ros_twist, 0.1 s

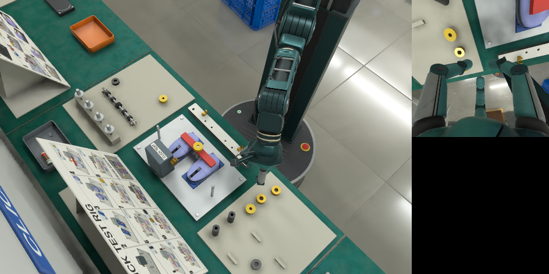R 488 119 94, 0 0 -100, -88 -47 0, 36, tips 0 -26 152, 22 13 152, -23 13 152. Base. Camera 966 211 1051, -44 -25 -86, -54 84 3

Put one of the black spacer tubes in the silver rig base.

twist: {linear: {x: 0.000, y: 0.000, z: 0.000}, angular: {x: 0.00, y: 0.00, z: 0.00}}
gripper: {position: 0.036}
thumb: {thumb_x: 0.000, thumb_y: 0.000, thumb_z: 0.000}
index: {index_x: 0.000, index_y: 0.000, index_z: 0.000}
middle: {middle_x: 0.000, middle_y: 0.000, middle_z: 0.000}
cmd_vel: {linear: {x: 0.175, y: 0.000}, angular: {z: 0.00}}
